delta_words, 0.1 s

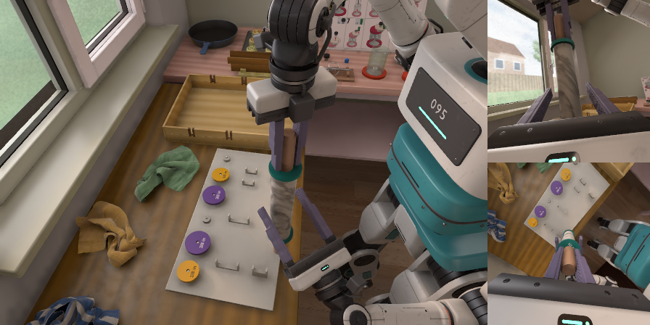R 65 436 417, 1 100 0, 94 0 34, 27. L 65 573 417, -47 -40 79, 86 0 51, 86. Base. Camera 808, -2 73 69, 100 3 0

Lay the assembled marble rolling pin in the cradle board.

R right 1 up 4 tipaway 0 close 9 L up 1 tipaway 0 close 40 B500500500
